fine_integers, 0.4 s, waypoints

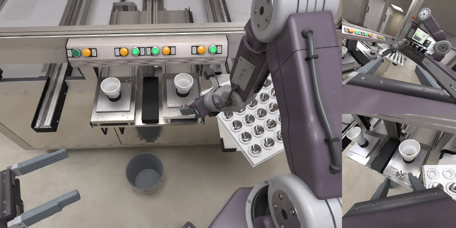R 431 -385 978, 57 -7 -82, -12 -99 0, 61. L 439 38 1165, -30 -94 -14, -93 26 25, 110. Camera 177 -8 1632, 37 -39 -84, -73 -68 0
43122,-38536,97755,29601,-1769,9340,6101,43915,3780,116478,12157,-12800,7386,11000

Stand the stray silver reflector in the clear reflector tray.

44185,-38720,96220,29601,-1766,9346,5801,43931,3786,116474,12152,-12805,7397,11000
